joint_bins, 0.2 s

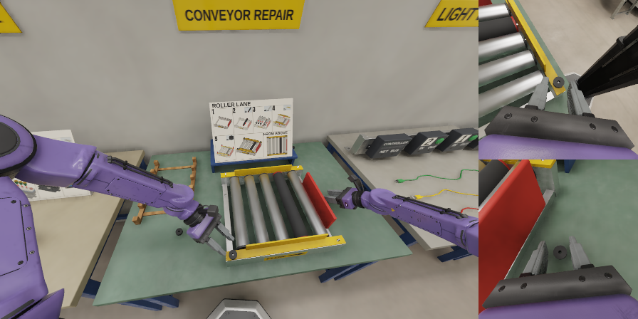R joints 100 67 40 80 0 -29 96, 585 -404 33, 56 47 -68, 64 -76 0, 43. L joints 135 25 21 127 29 -40 61, 315 55 137, -33 -66 -68, -89 45 0, 38. Torso joints 765. Base. Camera 133 3 685, 72 3 -69, 4 -100 0

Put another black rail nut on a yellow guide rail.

122 126 132 125 133 128 123 116 128 128 128 128 128 128 128 104 128 128 128 128
